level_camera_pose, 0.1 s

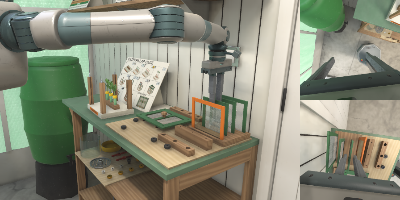R 271 290 1056, 3 100 2, -83 4 -56, 26. L -770 117 1492, 0 100 0, 86 0 -52, 128. Base. Camera 456, 0 26 96, 100 0 0
R568572514503600502417504444026 L307529623500600500586500448128 B500500500

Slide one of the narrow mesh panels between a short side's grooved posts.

R567572514503600502417504444000
